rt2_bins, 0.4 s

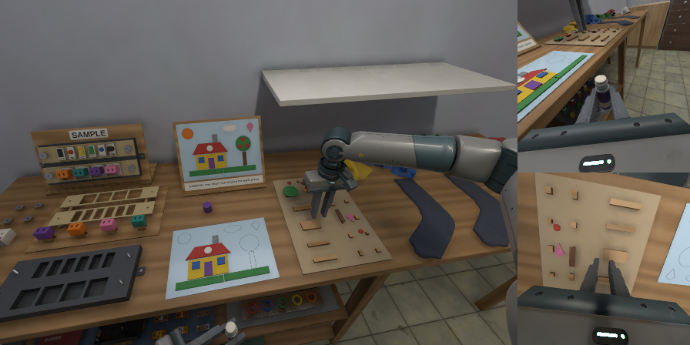R 567 -307 846, 0 1 -100, 3 100 1, 23. L 320 1 775, 42 -80 -42, -88 -47 0, 27. Base. Head -12 39. Camera 138 -18 1405, 76 -16 -63, -21 -98 0

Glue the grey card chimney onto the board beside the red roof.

0 128 78 126 127 129 126 209 128 128 128 128 128 128 254 128 128 128 128 128
